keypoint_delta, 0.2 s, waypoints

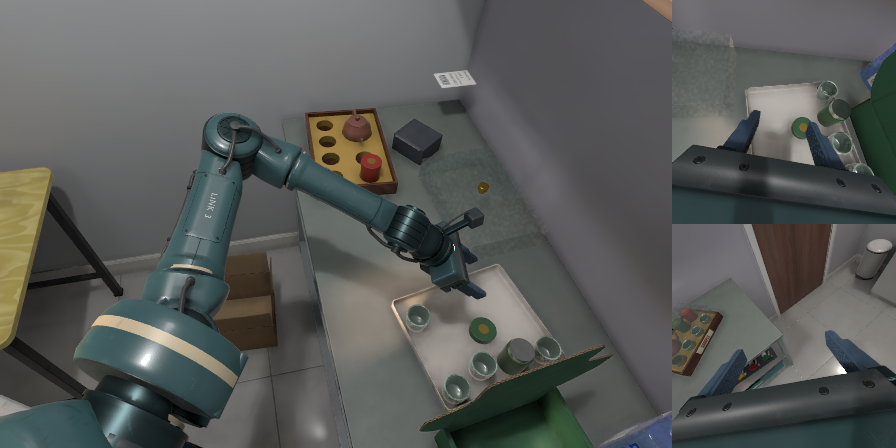R 22 546 -492, 74 63 -23, -30 -1 -95, 110. L 275 695 420, 72 70 1, 1 1 -100, 65. Base. Camera 1479, 2 79 61, 100 -2 0

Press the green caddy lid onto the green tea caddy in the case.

R500500500 L518514469494498480511499479 B500500500
